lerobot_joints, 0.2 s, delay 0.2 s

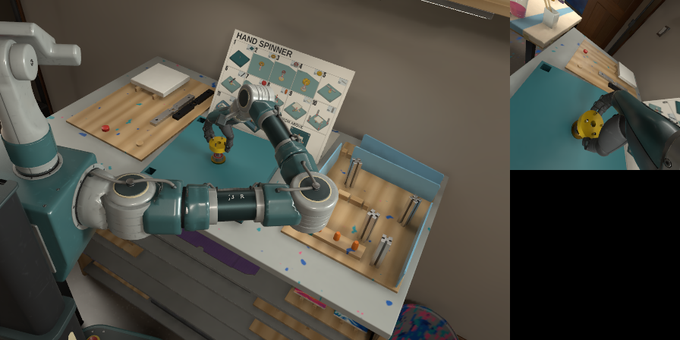R joints 87 75 -81 111 108 -63 -28, 478 -226 950, 0 0 -100, 49 87 0, 47, tips 15 15 124, 24 78 126, 6 76 125, -10 43 56, -22 42 51. Torso joints 613. Base. Camera -406 -443 1708, 72 9 -68, 20 -98 9
{"j1.pos": 87.0, "j2.pos": 75.1, "j3.pos": -80.7, "j4.pos": 110.6, "j5.pos": 107.8, "j6.pos": -62.7, "j7.pos": -28.2, "grip.pos": 49, "thumb_x.pos": 15.2, "thumb_y.pos": 14.7, "thumb_z.pos": 124.5, "index_x.pos": 23.7, "index_y.pos": 77.7, "index_z.pos": 125.6, "middle_x.pos": 6.3, "middle_y.pos": 75.6, "middle_z.pos": 125.4, "ring_x.pos": -10.0, "ring_y.pos": 43.1, "ring_z.pos": 55.6, "little_x.pos": -21.8, "little_y.pos": 41.6, "little_z.pos": 50.6, "t1.pos": 612.9, "forward.pos": 0.0, "left.pos": 0.0, "turn_left.pos": 0.0}

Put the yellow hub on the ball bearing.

{"j1.pos": 85.7, "j2.pos": 75.3, "j3.pos": -81.1, "j4.pos": 110.7, "j5.pos": 107.3, "j6.pos": -61.4, "j7.pos": -28.7, "grip.pos": 33, "thumb_x.pos": 16.1, "thumb_y.pos": 33.2, "thumb_z.pos": 121.5, "index_x.pos": 22.8, "index_y.pos": 68.2, "index_z.pos": 124.4, "middle_x.pos": 6.0, "middle_y.pos": 65.1, "middle_z.pos": 122.4, "ring_x.pos": -10.1, "ring_y.pos": 43.4, "ring_z.pos": 55.4, "little_x.pos": -21.4, "little_y.pos": 41.6, "little_z.pos": 50.6, "t1.pos": 612.9, "forward.pos": 0.0, "left.pos": 0.0, "turn_left.pos": 0.0}
